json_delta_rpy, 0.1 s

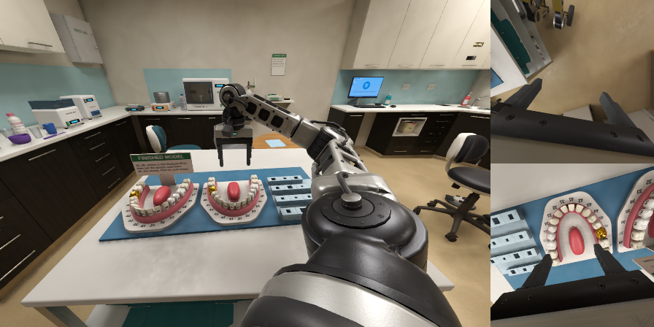R 378 -477 1032, 0 0 -100, 79 61 0, 80. L 377 298 1240, 0 0 -100, 0 100 0, 110. Base. Head -58 28. Camera 88 -77 1288, 47 -75 -47, -85 -53 0

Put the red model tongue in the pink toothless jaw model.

{"done": true}
